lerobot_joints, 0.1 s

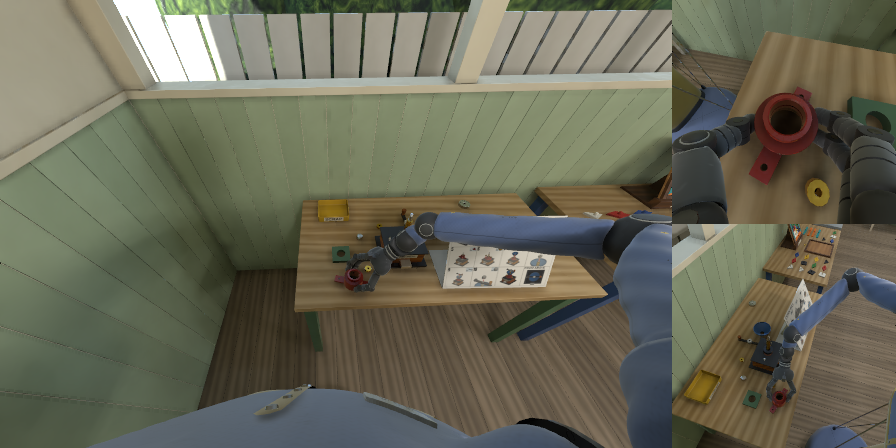R joints 71 43 -105 106 -39 11 130, 586 -22 802, -22 64 -74, 95 32 -1, 67, tips 0 -44 176, 15 45 178, -15 46 178. Torso joints 800. Base. Camera 136 2 1614, 67 8 -74, 11 -99 0
{"j1.pos": 70.6, "j2.pos": 43.0, "j3.pos": -104.8, "j4.pos": 106.2, "j5.pos": -39.2, "j6.pos": 11.4, "j7.pos": 129.6, "grip.pos": 44, "thumb_x.pos": 0.0, "thumb_y.pos": -43.8, "thumb_z.pos": 176.4, "index_x.pos": 15.2, "index_y.pos": 45.1, "index_z.pos": 177.9, "middle_x.pos": -15.2, "middle_y.pos": 45.6, "middle_z.pos": 178.1, "t1.pos": 799.9, "forward.pos": 0.0, "left.pos": 0.0, "turn_left.pos": 0.0}

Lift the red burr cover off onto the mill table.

{"j1.pos": 70.4, "j2.pos": 42.8, "j3.pos": -105.3, "j4.pos": 106.0, "j5.pos": -38.7, "j6.pos": 10.9, "j7.pos": 129.1, "grip.pos": 34, "thumb_x.pos": 0.0, "thumb_y.pos": -23.3, "thumb_z.pos": 171.6, "index_x.pos": 15.2, "index_y.pos": 27.6, "index_z.pos": 175.0, "middle_x.pos": -15.2, "middle_y.pos": 28.0, "middle_z.pos": 175.2, "t1.pos": 800.2, "forward.pos": 0.0, "left.pos": 0.1, "turn_left.pos": 0.0}
